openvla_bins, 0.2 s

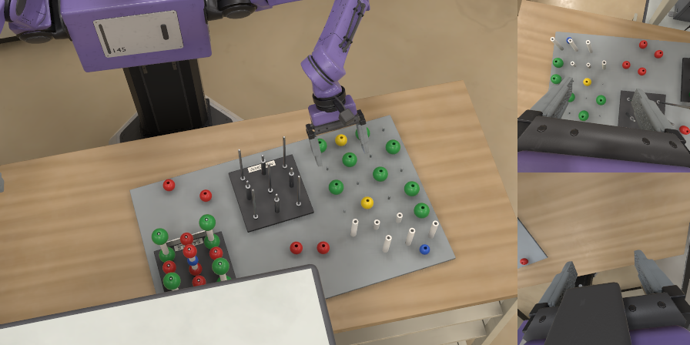R -604 32 1655, 4 47 88, -99 13 -2, 94. L 181 -44 1702, 23 81 53, -96 27 2, 94. Base. Camera 2542, -4 -47 -88

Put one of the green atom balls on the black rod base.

128 128 128 128 128 128 255 127 123 134 133 115 127 255 128 128 128
